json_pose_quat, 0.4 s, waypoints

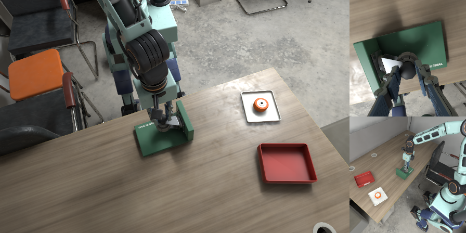R 477 13 103, 0 0 -100, 11 -99 0, 30. Base. Camera 798 1 693, -47 8 -88, 25 97 -5
{"arm": {"position": [0.477, 0.013, 0.103], "rotation": [0.000, -0.998, -0.055, 0.001], "gripper": 0.030}, "base": [0.000, 0.000, 0.000]}

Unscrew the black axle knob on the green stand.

{"arm": {"position": [0.477, 0.013, 0.105], "rotation": [0.000, -0.998, -0.063, 0.001], "gripper": 0.040}}
